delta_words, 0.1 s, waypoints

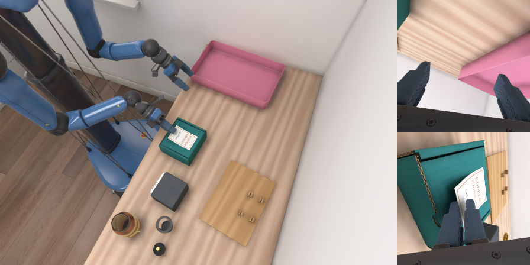R -181 1026 542, 71 58 -41, 50 -82 -28, 10. L -106 956 770, 66 71 -25, 16 18 97, 94. Base. Camera 1123, -5 89 46, 100 6 0

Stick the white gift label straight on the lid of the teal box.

R left 5 up 5 away 5 tipaway 0 L up 1 near 1 cw 1 B500500500
